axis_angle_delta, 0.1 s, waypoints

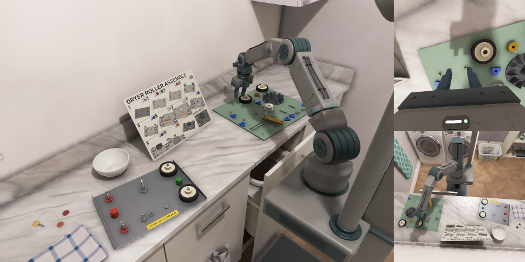R 677 -282 89, 16 -5 -99, -26 -97 1, 37. Base. Camera -138 802 821, 60 -55 -59, -70 -72 -4

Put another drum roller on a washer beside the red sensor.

position: 1.5 -7.0 -0.4; rotation: -0.36 -0.93 0.01 0.9
base: 0.1 0.0 0.0
